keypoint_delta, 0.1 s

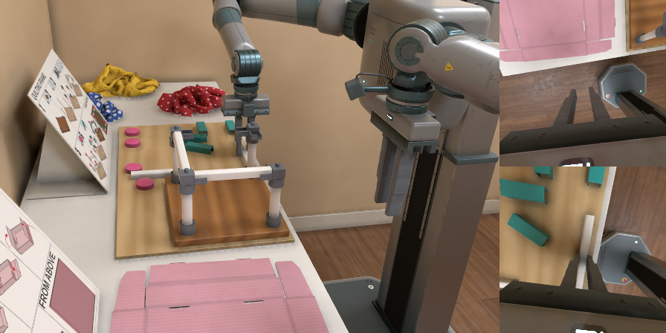R 7 615 1325, 0 100 0, 98 0 22, 19. L 247 419 723, 0 100 0, -20 0 98, 31. Base. Camera 640, 2 45 89, 100 -4 0

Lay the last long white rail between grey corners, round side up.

R500494500519499504482499496 L500500500 B500500500
